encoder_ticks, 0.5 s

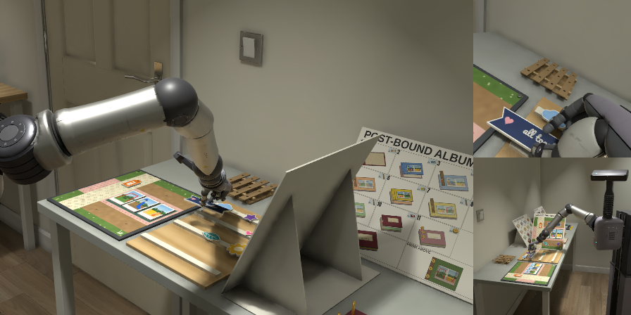R joints 127 53 11 94 13 2 -34, 559 -303 860, 15 43 -89, 94 -34 0, 8, tips 13 23 105, 13 51 105, 6 37 56, -8 35 50. Torso joints 760. Base. Camera -723 -888 1509, 87 35 -35, 38 -92 3
3491,2651,2170,3116,2199,2072,1658,8,13,23,105,13,51,105,6,37,56,-8,35,50,760,0,0,2048

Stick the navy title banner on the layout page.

3372,2414,2271,3056,2308,2164,1763,0,13,29,104,14,45,104,5,37,57,-8,35,49,760,0,0,2048
